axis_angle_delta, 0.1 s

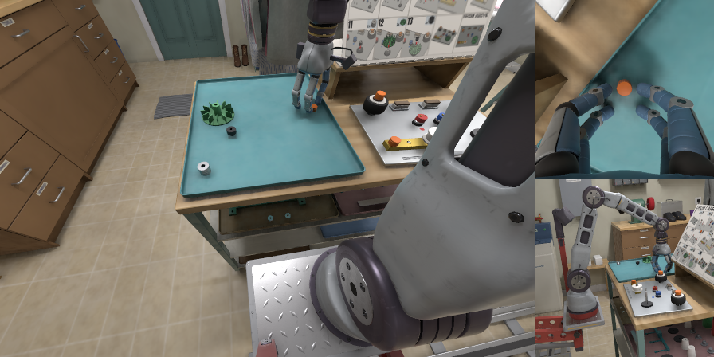R 776 -13 23, -1 -1 -100, -71 71 0, 33, tips 19 -24 147, 18 24 147, -18 24 147, -18 -24 146. Base. Camera 318 179 317, 57 -9 -81, -16 -99 0

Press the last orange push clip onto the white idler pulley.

position: 0.0 0.0 0.0; rotation: 0.02 -0.95 -0.32 0.1; gripper: 3.3; thumb: 0.0 0.0 0.0; index: 0.0 0.0 0.0; middle: 0.0 -0.1 -0.1; ring: 0.0 0.0 0.0
base: 0.0 0.0 0.0
